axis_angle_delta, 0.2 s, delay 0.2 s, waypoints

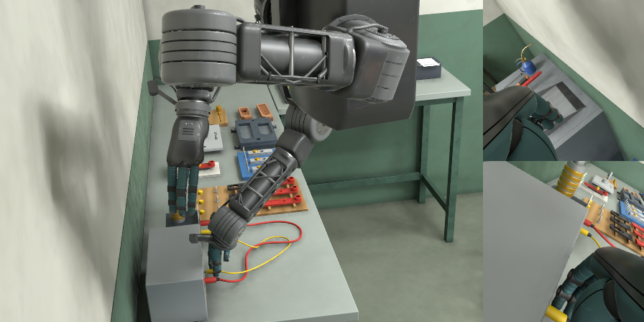R 249 -260 43, 12 -1 -99, -14 -99 -1, 12, tips 15 34 124, 24 61 125, 6 60 125, -10 40 66. L 352 102 481, 7 -13 -99, -31 -94 11, 96, tips 15 12 123, 21 -106 124, 4 -106 125, -13 -107 122. Base. Camera 464 1209 1050, -19 -89 -42, -97 24 -7

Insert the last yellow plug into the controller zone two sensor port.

right position: 0.0 0.0 0.0; rotation: 0.07 0.70 -0.72 0.5; gripper: 0.6; thumb: 0.0 0.4 0.0; index: 0.0 -0.3 0.0; middle: 0.0 0.0 0.0; ring: 0.0 0.0 -0.1
left position: 0.0 0.1 0.0; rotation: 0.78 -0.62 -0.05 0.4
base: 0.0 0.0 0.0
